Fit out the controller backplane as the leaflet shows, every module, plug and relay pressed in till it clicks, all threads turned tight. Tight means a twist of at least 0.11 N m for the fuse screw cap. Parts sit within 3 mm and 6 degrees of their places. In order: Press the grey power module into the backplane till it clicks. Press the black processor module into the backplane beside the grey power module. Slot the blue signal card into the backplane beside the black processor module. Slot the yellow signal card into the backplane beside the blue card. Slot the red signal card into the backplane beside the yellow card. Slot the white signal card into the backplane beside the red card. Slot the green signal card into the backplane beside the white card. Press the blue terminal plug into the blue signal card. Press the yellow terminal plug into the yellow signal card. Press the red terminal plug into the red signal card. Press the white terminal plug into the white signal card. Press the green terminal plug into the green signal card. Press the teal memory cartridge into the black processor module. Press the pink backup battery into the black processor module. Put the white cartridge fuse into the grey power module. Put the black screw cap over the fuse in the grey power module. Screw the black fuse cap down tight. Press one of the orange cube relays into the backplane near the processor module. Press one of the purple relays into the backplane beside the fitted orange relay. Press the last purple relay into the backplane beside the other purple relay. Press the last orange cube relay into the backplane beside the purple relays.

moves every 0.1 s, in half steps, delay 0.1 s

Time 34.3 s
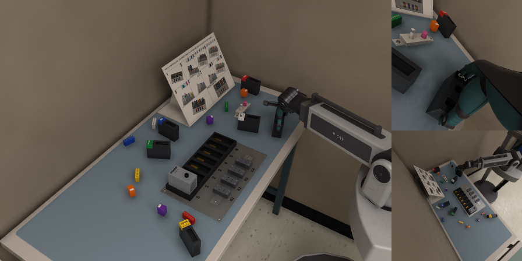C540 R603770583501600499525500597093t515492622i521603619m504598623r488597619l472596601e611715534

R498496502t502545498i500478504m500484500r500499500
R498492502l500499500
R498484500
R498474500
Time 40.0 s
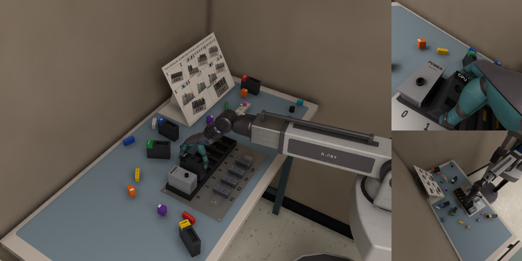C540 R506762510495597478415507552092t515493623i521603619m504598623r488597619l472595601e556709498

R501502508504502504500
R504504500506502506500
R499506492514502499500
R493508485523502490500
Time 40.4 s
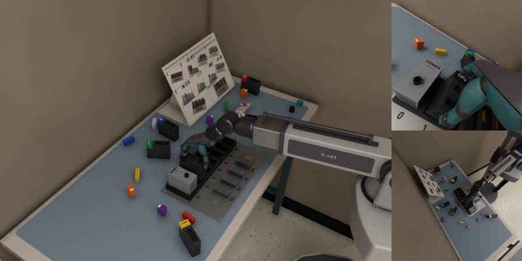C540 R506763511491598482415503553092t516493623i521603619m504598623r488597619l472595601e558711498

R489508481523502488500
R489506481517500489500
R493506489511500493500
R496504496
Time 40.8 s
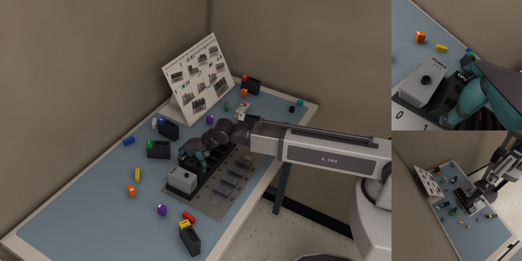C540 R504764508499600496416501554092t514493622i522603619m504598623r488597619l472595601e554711489

hold
hold
R500506502498500500500
R500508502496502500500
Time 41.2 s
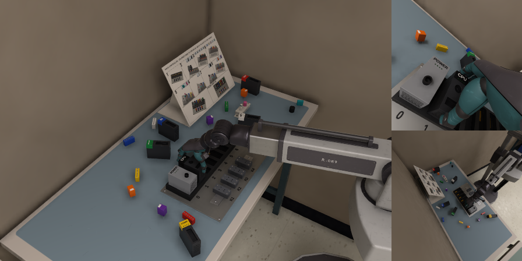C540 R504764507500600497416501554092t514493622i522603619m504598623r488597619l472595601e553711488

R500512502
R500518500t504543498
R500518500
R500520500
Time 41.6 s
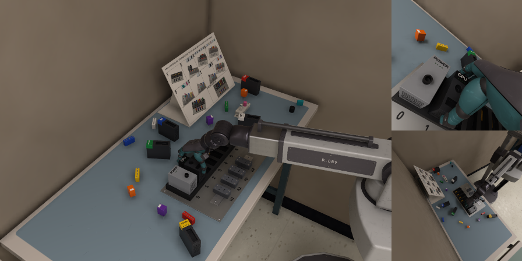C540 R504766507499600496416502555092t514493622i522603619m504598623r488597619l472595601e553712488

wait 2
R498508500
R498504500t503533501i498483504m500487501l500499501
R498500500t501511502i499495502m500496501l500500501
R500498500t500499500i501500500m500501500
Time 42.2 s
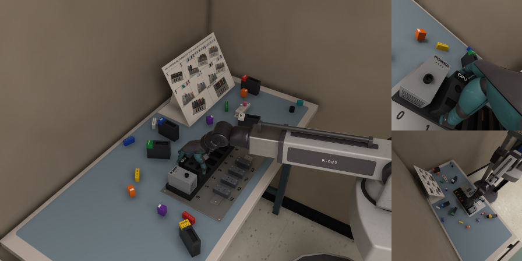C540 R504766507499600496416501555092t514493622i521603619m504598623r488597619l472595601e553713488

Ri501500500r500501500l500501499
Ri500501499m500501500r500502500l500501499
Rt500499500l500501499
Rt500497499i500503498m500503500r500504500l500502499
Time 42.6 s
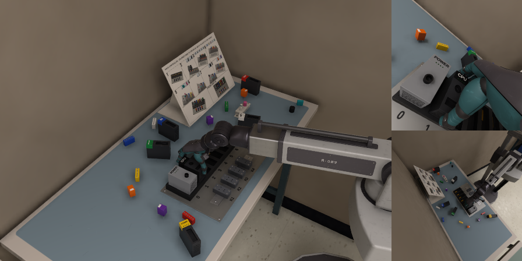C540 R504766507499600496416502555093t514491622i522606618m504600623r488598619l472596601e553712488

R498500502t499493496i500506495m501509498r500506500l500508495
Rt501493496i500510493m500512496r500512497l500513492
Ri500505497m500509496r500511496
Ri499500500
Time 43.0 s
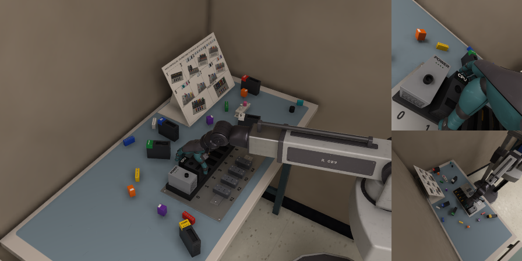C540 R504766507500600496416502555093t514484619i522614613m504610621r488607618l472606596e553712488

R504498506i500497502
R511496515i500497502
R520494530500502500500l500499501
R530492549502504500500
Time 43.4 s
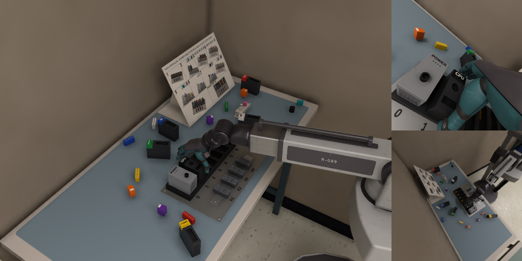C540 R506765509500600496417502555093t515483618i521611614m504612619r488612615l472609593e554712489

R526488570502504500500
R513484589502504498500
R492484598502504498500
R468486598502504500500
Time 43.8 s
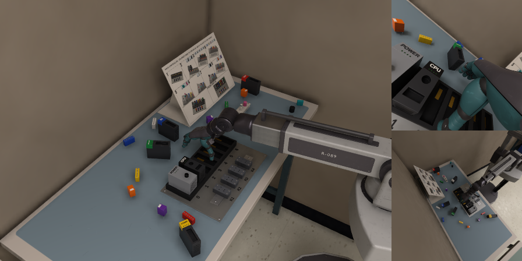C540 R510762526500600497418502558093t515483618i521611615m504612619r488612615l472608594e557710500

R452488594502504500500
R443490592502504498500
R437490589504504498500
R435490587
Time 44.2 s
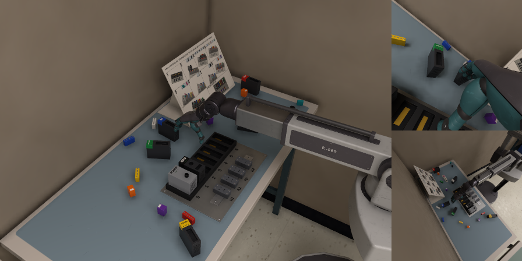C540 R499760547501600497420502560093t515483618i521611615m504612619r488612615l472608594e546707518

R435492583502502502500
R438494577502502502500
R444494568502502500500
R456494553502502500500
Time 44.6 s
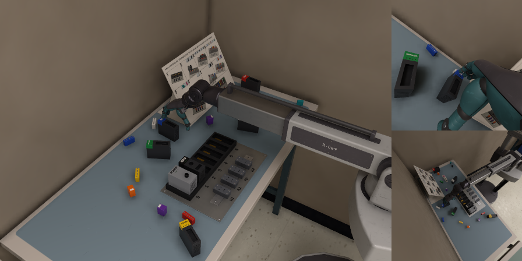C540 R486758564501600498421502561093t515483618i521611615m504612619r488612615l472608594e532706535

R467496539
R478498526
R487498515
hold
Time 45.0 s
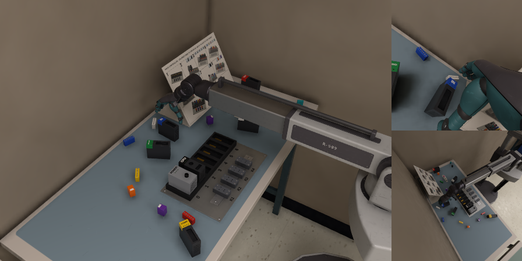C540 R479757572501600499421501561093t515483618i521611615m504612619r488612615l472608594e524705543

hold
hold
hold
R498518502
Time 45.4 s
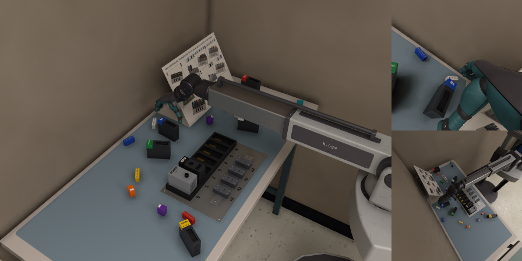C540 R479757573501600499421501561093t515483618i521611615m504612619r488612615l472608594e523705544

R498536502502502500500t500501501i500498501m500498501r500499501l500493504
R498548502t500505503i500494503m500494503r500495503l500491506
R498550500l500493504
R500540500i500495503m500495503r500494503l500498502
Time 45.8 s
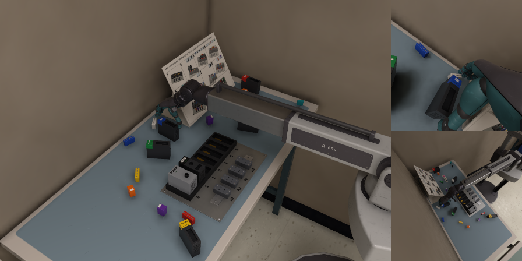C540 R479765573501600500422501562093t515485620i521607617m504609621r488610617l472601598e523711544

R500524500i500496502m500495502r500495502l500499501
R500512500t500503501i500496502m500495501r500495501l499500500
Rt500504501i500499500m500495500r500496500l500499501
Rt500502500m500496500r500495500l500497502
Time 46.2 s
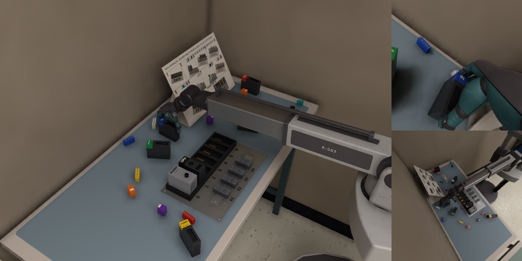C540 R479770573500600500422500562093t515489621i521604619m504603623r488603620l472600599e523716544

Rt500499500m500495500r500495500
Rm500495500r500495500l500496502
Rm500495500r500496500l500496502
Rt500508502i500495502m500498500r500499500l500499501
Rt501526503i499487504m500494501
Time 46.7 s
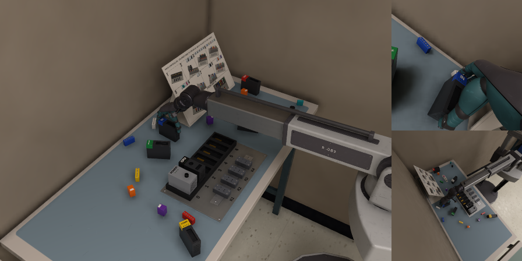C540 R479770573500600500422500562093t515488621i521605618m504598623r488596620l472595602e523717544

Rt502543500i499480504m500489500
Rt502547498i499478504m500487500
R500496500t502547498i499477504m500486500r500499500
R498492500m500485500r500498500l500499500
R498484500
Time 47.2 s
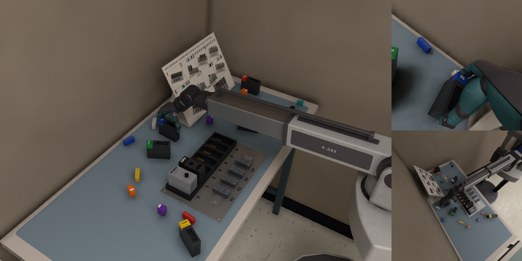C540 R479770573501600500422501562092t515492622i521602619m504597623r488597620l472595602e523716544

R500474500i500478504
R502464500
R500458500
R500462500
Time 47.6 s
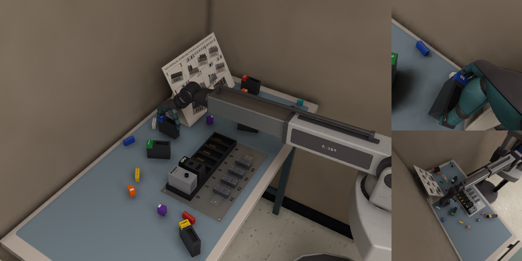C540 R479765573501600500422500562093t514492622i521602619m504597623r488595620l472594602e523712544

R500472500
R500484502
hold
hold
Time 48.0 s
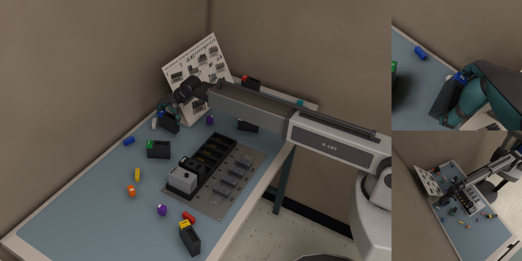C540 R479759573501600500422500562093t514492622i522602619m504597623r488595620l472594602e523707544

hold
R505498490498500500500
R512498479496498500500
R523496462496498502500
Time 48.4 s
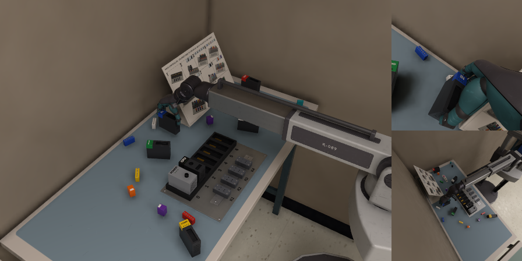C540 R480759571501600499422501562093t514492622i522602619m504597623r488595620l472594602e523707543

R534494447494498502500
R546492431492496503500
R553490420490494503500
R557490414490494503500
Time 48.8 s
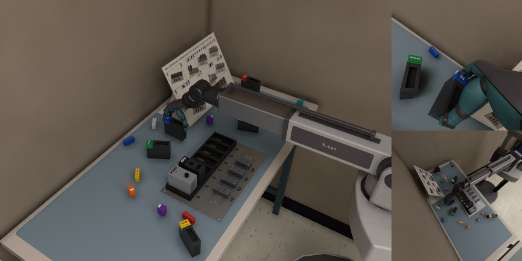C540 R488758558498600494420502560093t514492622i522602619m504597623r488595620l472594602e532706535

R557492414490496503500
R555492418488496501500
R553492420488496501500
R548492426490496503500
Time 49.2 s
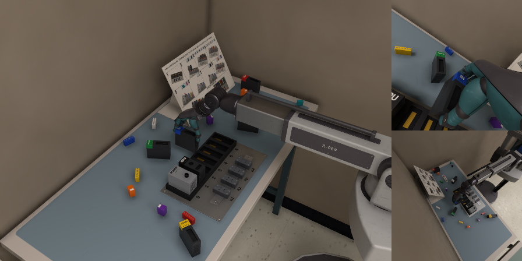C540 R501756540496599487418505557093t514492622i522602619m504597623r488595620l472594602e547704521

R543494433490496501500
R535498443492496501500
R530502452494496502500
R523510466494498502500
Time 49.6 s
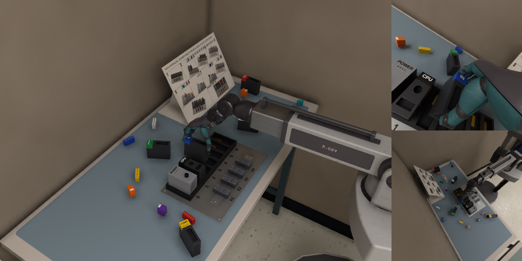C540 R510755525495598481416506554093t514492622i522602619m504597623r488595620l472594602e558703510

R516518477
R507518489
R500512496498498500500
R500506500
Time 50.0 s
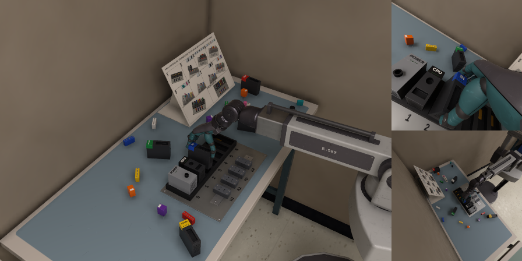C540 R513758521494598479416506554093t514492622i522602619m504597623r488595620l472594602e562706506

Rt504546498i498478504m501484500
hold
hold
R498504502
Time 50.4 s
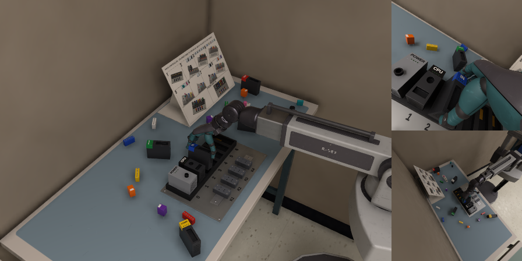C540 R513759521494598479416507553093t515492622i521603619m504597623r488595620l472594602e563707506

R498510502500502500500
R498514504
R498516506
R497510510
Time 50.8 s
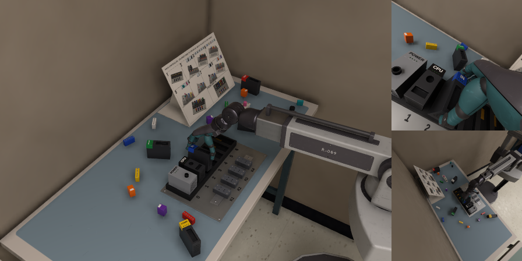C540 R513761521494598479416507554093t515492622i521603619m504597623r488595620l472594602e562708507

R499502512
R503500508502502504500
R504502500506502506500
R499506490516502499500t501546498i500478504
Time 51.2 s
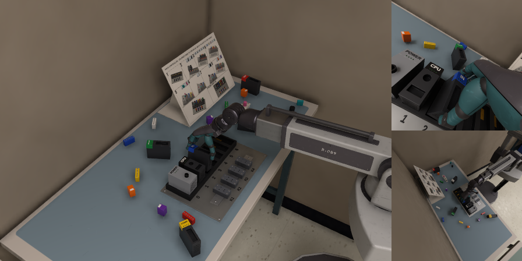C540 R513763523492598480416504554093t516492622i520602619m504597623r488595620l472594602e563710508

R491508483523502490500
R487506481521502488500
R489506483517502489500
R493506489511500493500
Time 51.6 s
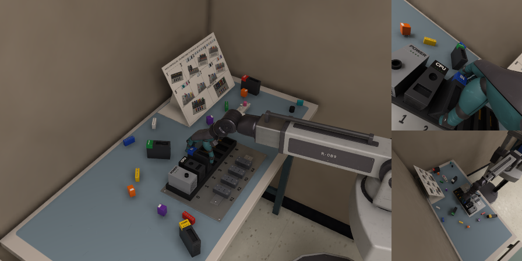C540 R512764520498600494417501556093t514492622i521602620m504597623r488595620l472594602e561711500

hold
R498504500500500500500
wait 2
R500506500
R500510500
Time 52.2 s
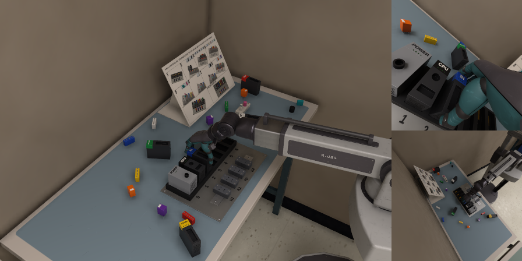C540 R511764519500600498417501556093t514492622i521602620m504597623r488595620l472594602e559711496

R498516500
R498518500
R498518502
R498518502
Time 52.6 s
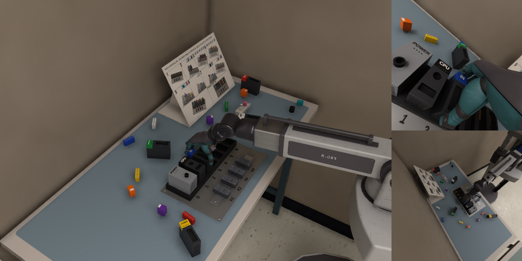C540 R511766519499600498417501556093t514492622i521602619m504597623r488595620l472594602e559712496

R498518500
Rt504546498i499479504m500484500
R498508500
R498502500t503535501i499484504m500488501l500499501
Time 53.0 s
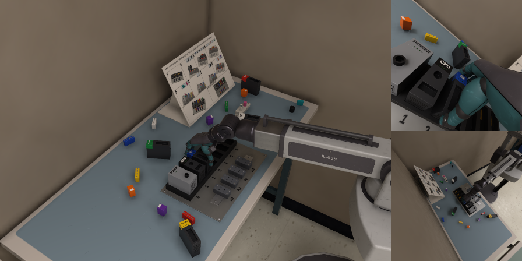C540 R511767519499600498417501556093t514492622i521602619m504597623r488595620l472594602e559713496

R498500502t501512502i500495502m500496500l500500501
R498496502t500499500i500499500m501500500
Ri500501500m500501500r500501500l500501499
Rt499500500m500501500r500502500l500501499
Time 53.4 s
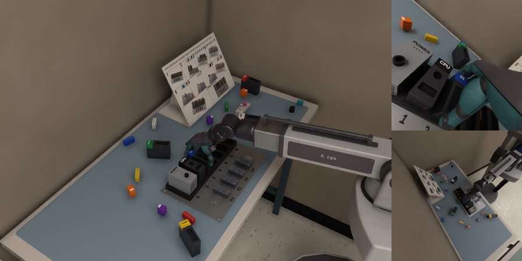C540 R511766519499600498417501556093t514489622i521603619m504598623r488595620l472594602e559713497

Rt500501500i500502499m500501500l500501499
R500498500t500499499i500503498m500503500r500504500l500502499
Rt500494496i500507495m500508498r500509500l500507496
Rt501491495i500510494m500512496r500510498l500513492
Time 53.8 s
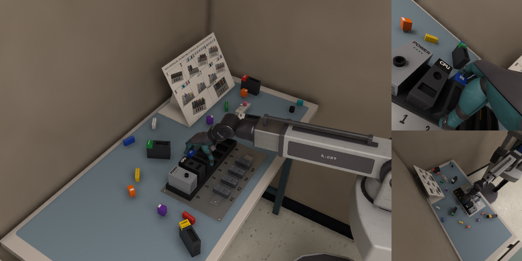C540 R511766519499600497417501556093t513488621i521606618m504600623r488598620l472596601e559712496

Rt501495497i500505496m500510496r500512496
Rt501499500i500501500l500508494
R498496500t502501501i500497502
R498484498t501501501l500501499
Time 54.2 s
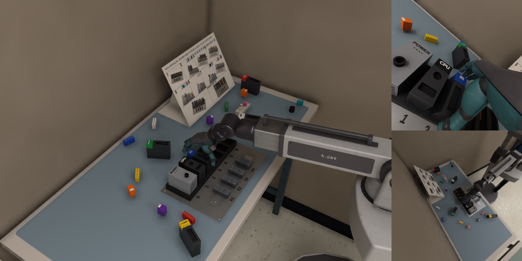C540 R511766519499600497417501556093t515482618i521613614m504612619r488611616l472609593e559712497

R499470486500504500500t500501500l500499501
R497460464500508500500
R493460437500510500500
R491472413498514498500
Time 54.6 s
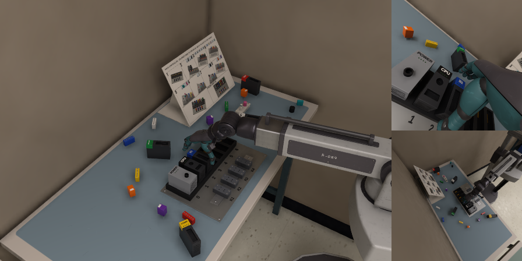C540 R511758513499600498419501559093t515483618i521611615m504612619r488612616l472608593e559707492

R488482397498518498500
R487490391500518498500
R489496391500518498500
R489496391500518500500
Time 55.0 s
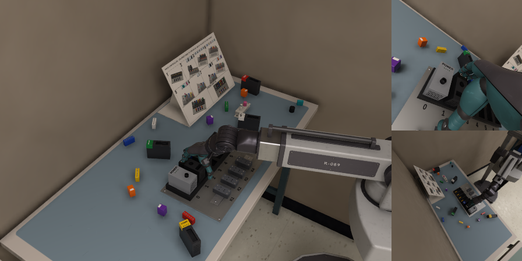C540 R509755490500600498428501570093t515483618i521611615m504612619r488612616l472608594e556703472

R487496391498518500500
R489498393498516498500
R489498393498516498500
R487496393498518498500
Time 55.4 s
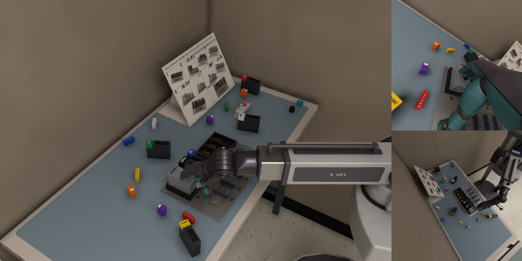C540 R507754466500600499438501579093t515483618i521611615m504612619r488612616l472608594e552702450

R487496393498518498500
R488498399498516498500
R491502411500514498500
R492510429500512500500
